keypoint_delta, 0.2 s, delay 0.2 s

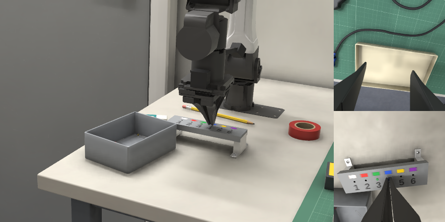R 95 360 964, 0 100 0, 93 0 -37, 3. L 568 290 631, 0 100 1, 90 0 -44, 75. Camera 413, 1 34 94, 100 -3 0

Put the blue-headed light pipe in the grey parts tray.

R500487500504499499496499502
